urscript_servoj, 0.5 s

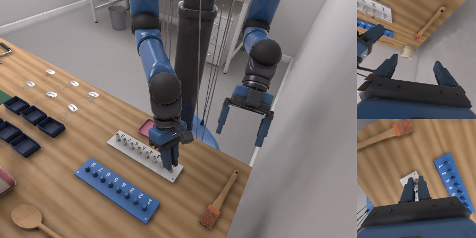R joints -17 12 85 2 -75 151, 565 -61 73, 34 14 -93, 68 -72 14, 14. L joints -11 -8 116 5 -59 -3, 534 107 186, 73 -22 -65, 26 97 -4, 94. Torso joints 788. Base. Camera 870 -71 593, -68 4 -74, -5 99 9
servoj([-0.2925, 0.2017, 1.4770, 0.0358, -1.3101, 2.6431]) # right
rq_move(217) # right
servoj([-0.2005, -0.1430, 2.0305, 0.0825, -1.0314, -0.0506]) # left
rq_move(0) # left
set_torso([0.788])
set_base([0.000, 0.000, 0.0000])

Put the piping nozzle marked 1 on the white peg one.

servoj([-0.3156, 0.1771, 1.4656, 0.0308, -1.2759, 2.6647]) # right
rq_move(225) # right
